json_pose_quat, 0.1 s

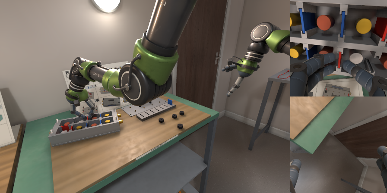R 394 -221 186, 67 -7 -74, 62 -48 62, 126, tips 0 -75 146, 12 74 147, -12 74 147. L 587 464 80, 12 -13 -98, 12 99 -12, 13, tips 0 15 145, 12 -14 147, -12 -14 147. Base. Camera -70 411 404, 86 -34 -38, -39 -92 -6
{"right": {"position": [0.394, -0.221, 0.186], "rotation": [0.213, 0.808, 0.464, 0.294], "gripper": 0.126, "thumb": [0.000, -0.075, 0.146], "index": [0.012, 0.074, 0.147], "middle": [-0.012, 0.074, 0.147]}, "left": {"position": [0.587, 0.464, 0.080], "rotation": [0.062, 0.056, 0.995, -0.063], "gripper": 0.013, "thumb": [0.000, 0.015, 0.145], "index": [0.012, -0.014, 0.147], "middle": [-0.012, -0.014, 0.147]}, "base": [0.000, 0.000, 0.000]}

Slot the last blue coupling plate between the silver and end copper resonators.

{"left": {"position": [0.587, 0.461, 0.100], "rotation": [0.067, 0.056, 0.994, -0.061], "thumb": [0.000, 0.016, 0.145], "middle": [-0.012, -0.015, 0.147]}}
